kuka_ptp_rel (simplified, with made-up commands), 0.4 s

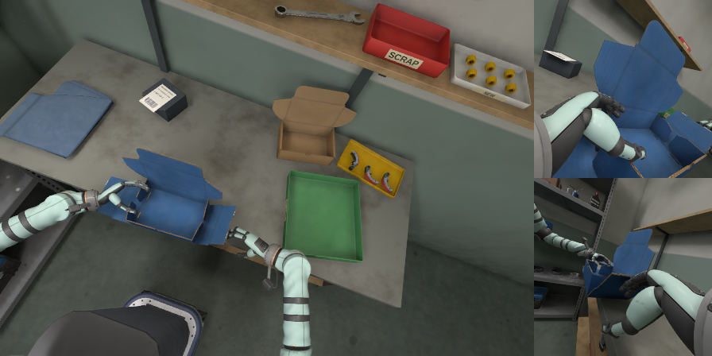R joints 30 55 -22 85 148 -75 -28, 474 -220 916, -19 64 -75, 55 70 46, 55, tips 13 6 104, 18 73 106, 4 73 105. L joints 23 45 -29 101 113 -23 22, 502 110 923, 0 -97 -24, -100 2 -8, 64, tips 13 -1 104, 18 -78 106, 3 -77 105. Torso joints 249. Base. Camera 329 -245 1757, 43 0 -90, 32 -94 15

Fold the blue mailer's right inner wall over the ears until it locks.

R: PTP_REL {A1 -0.61, A2 -0.64, A3 0.22, A4 -0.17, A5 0.07, A6 0.49, A7 -0.60}
R: GRIP(54.8)
L: GRIP(63.7)
